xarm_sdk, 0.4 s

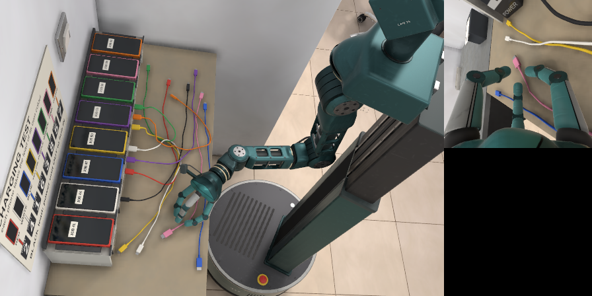R 303 325 34, 23 81 -53, -15 -51 -85, 30, tips 0 -24 152, 20 12 152, -20 11 152. Base. Camera 205 733 1228, 7 -49 -87, -89 -41 17
arm.set_servo_cartesian([303.0, 325.5, 34.1, -122.3, 0.0, -16.1])
arm.set_gripper_position(173)
arm.move_thumb(0.0, -23.7, 152.3)
arm.move_index(20.2, 11.7, 152.0)
arm.move_middle(-19.9, 11.5, 152.1)
base.move(0.0, 0.0, 0.0)

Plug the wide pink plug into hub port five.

arm.set_servo_cartesian([304.5, 347.3, 33.8, -122.7, 0.2, -18.9])
arm.set_gripper_position(136)
arm.move_thumb(0.0, -21.7, 151.8)
arm.move_index(17.7, 10.2, 151.5)
arm.move_middle(-17.4, 10.5, 151.6)
base.move(0.1, 0.0, 0.0)
